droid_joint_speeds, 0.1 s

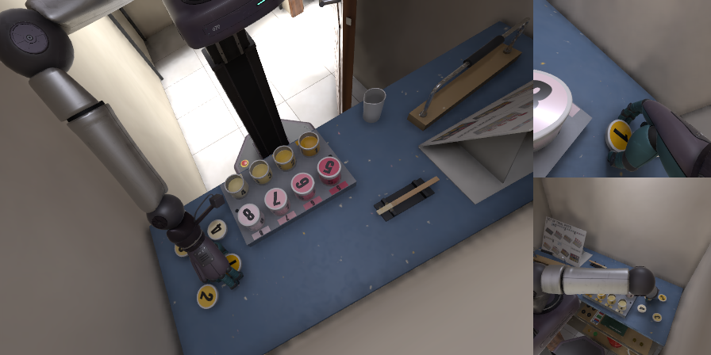R joints 62 87 30 74 40 6 -109, 542 -298 16, 0 0 -100, 99 10 0, 56, tips 15 12 125, 24 82 126, 6 84 126, -10 40 66, -21 39 59. Torso joints 876. Base. Camera 733 -88 697, -47 -2 -88, 43 87 -25

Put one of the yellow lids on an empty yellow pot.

[0.00, 0.00, 0.00, 0.00, 0.00, 0.00, 0.00, 0.43, 0.000, 0.000, 0.000, 0.000, -0.009, 0.000, 0.000, 0.000, 0.000, 0.000, 0.000, 0.000, 0.000, 0.000, 0.000, 0.000, 0.000, 0.000, 0.00]
